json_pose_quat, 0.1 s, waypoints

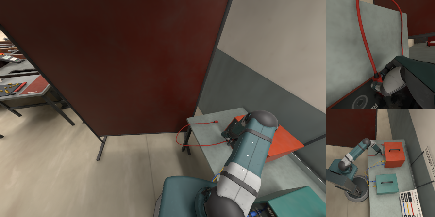R 571 -289 864, -4 -64 -77, 74 50 -45, 8, tips 21 31 123, 16 64 125, 6 45 63. Base. Camera 18 191 1749, 67 13 -73, 19 -98 0
{"arm": {"position": [0.571, -0.289, 0.864], "rotation": [0.119, 0.389, 0.857, -0.317], "gripper": 0.008, "thumb": [0.021, 0.031, 0.123], "index": [0.016, 0.064, 0.125], "middle": [0.006, 0.045, 0.063]}, "base": [0.000, 0.000, 0.000]}

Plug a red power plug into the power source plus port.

{"arm": {"position": [0.572, -0.291, 0.865], "rotation": [0.124, 0.392, 0.854, -0.318], "gripper": 0.000, "thumb": [0.020, 0.065, 0.108], "index": [0.022, 0.028, 0.107], "middle": [0.006, 0.044, 0.064]}, "base": [0.001, 0.000, 0.000]}
